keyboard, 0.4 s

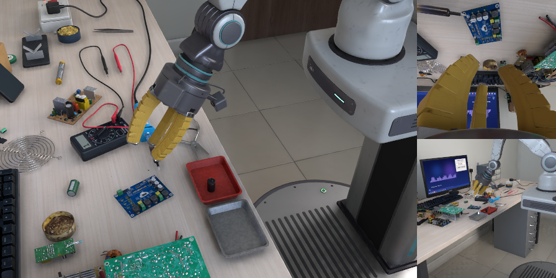R -105 526 602, -51 81 -28, 61 12 -78, 35. Camera 645, 0 65 76, 100 0 0

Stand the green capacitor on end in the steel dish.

> a34 r4 w4 i22 q33 j3 x1
